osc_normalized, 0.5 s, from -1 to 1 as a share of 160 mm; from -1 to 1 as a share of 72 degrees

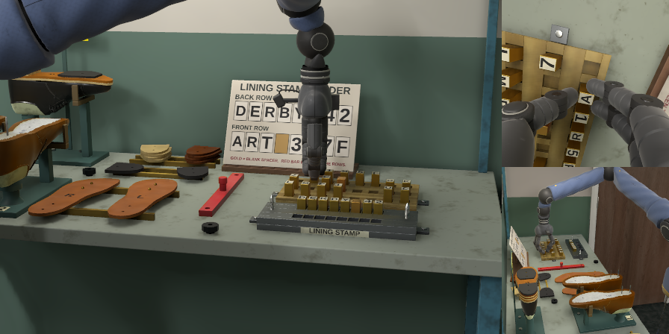R 607 -788 851, 0 0 -100, 100 0 0, 13, tips 0 -21 177, 15 11 179, -15 18 178. Base. Camera -1084 -784 1294, 96 7 -25, 7 -100 -1

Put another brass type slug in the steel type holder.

[0.004, 0.004, 0.047, 0.000, 0.000, 0.000, 1.00, 0.000, 0.038, -0.010, 0.000, -0.002, -0.012, 0.000, -0.023, -0.014, 0.000, 0.000, 0.000]
